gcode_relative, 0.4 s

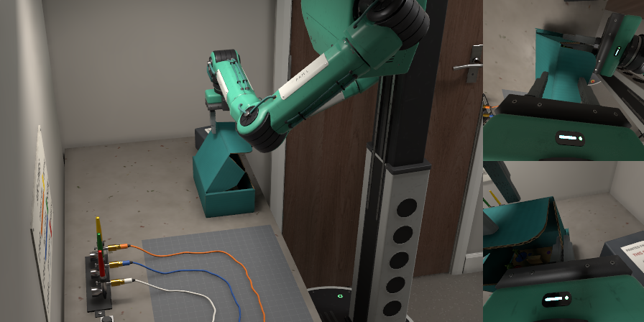R 346 -266 943, 95 -4 -32, -3 -100 1, 2. L 350 -201 1029, -1 0 -100, -100 6 1, 62. Base. Camera 824 1594 1966, -24 -84 -49, -96 28 1

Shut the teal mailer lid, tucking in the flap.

T1 G91 G1 X-1.4 Y-0.1 Z-0.1 A-0.1 B-0.1 C0.1 S26.1
T2 G91 G1 X-0.2 Y0.1 Z3.3
